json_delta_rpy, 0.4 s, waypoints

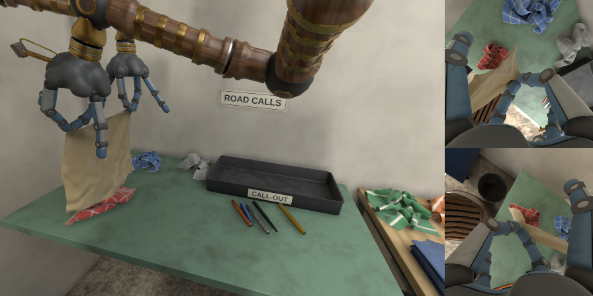R 376 297 316, -1 41 -91, 98 -18 -9, 0, tips 0 -10 176, 115 0 177, 0 8 174, -116 0 177. L 635 311 314, -1 -1 -100, 99 15 -1, 0, tips 0 11 175, 116 0 177, -1 -9 175, -127 0 173. Base. Camera -42 -196 485, 90 22 -36, 26 -96 6

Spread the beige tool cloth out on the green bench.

{"right": {"position": {"x": -0.8, "y": 11.2, "z": -1.8}, "rotation": {"roll": 0.5, "pitch": 1.3, "yaw": -3.0}, "thumb": {"thumb_x": 0.0, "thumb_y": 4.1, "thumb_z": -2.4}, "index": {"index_x": 0.0, "index_y": -0.1, "index_z": -0.1}, "middle": {"middle_x": 0.3, "middle_y": -5.4, "middle_z": -3.9}, "ring": {"ring_x": 0.2, "ring_y": 0.0, "ring_z": 0.1}}, "left": {"position": {"x": 0.5, "y": -2.2, "z": -1.2}, "rotation": {"roll": 0.4, "pitch": -0.5, "yaw": -3.5}, "thumb": {"thumb_x": 0.0, "thumb_y": -3.4, "thumb_z": -2.0}, "index": {"index_x": 0.3, "index_y": 0.0, "index_z": -0.2}, "middle": {"middle_x": 1.4, "middle_y": 6.9, "middle_z": -4.0}, "ring": {"ring_x": -3.0, "ring_y": 0.0, "ring_z": -1.8}}, "base": {"forward": 0.0, "left": 0.1, "turn_left": 0.0}}
